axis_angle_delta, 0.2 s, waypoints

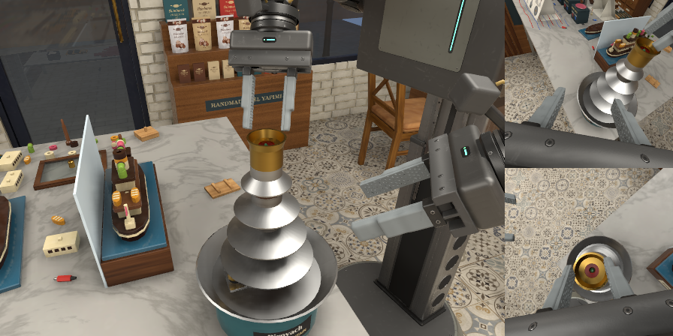R 589 126 399, 31 37 -87, 75 -66 -1, 43. L 571 314 366, 52 -62 -58, -76 -65 0, 68. Base. Camera 833 530 615, -41 -75 -53, -87 49 -2

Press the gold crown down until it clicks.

right position: -2.0 -2.4 3.8; rotation: -0.98 0.09 -0.18 0.2
left position: -0.2 -0.1 0.2; rotation: 0.56 -0.83 0.01 0.2
base: 0.0 0.0 0.0
